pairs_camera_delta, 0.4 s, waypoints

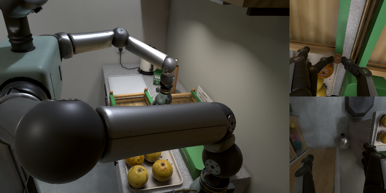R 142 320 562, -5 85 53, -21 -52 82, 126, tips 0 -75 145, 23 74 147, 0 74 147, -23 74 147. L 93 103 1257, -11 86 50, 95 -6 31, 15, tips 0 16 144, 23 -79 145, 0 -16 146, -23 -80 145. Base. Camera 863, 5 -85 -53

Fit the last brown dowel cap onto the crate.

R: position x=+0 y=+0 z=+0 | L: position x=-1 y=+8 z=+4 rotation rx=+0.4 ry=+0.3 rz=+0.4 grip=-15 thumb thumb_x=+0 thumb_y=-24 thumb_z=-13 index index_x=+0 index_y=+0 index_z=+0 middle middle_x=+0 middle_y=+36 middle_z=-20 ring ring_x=+0 ring_y=+0 ring_z=+0 | base forward=+0 left=+0 turn_left=+0.0
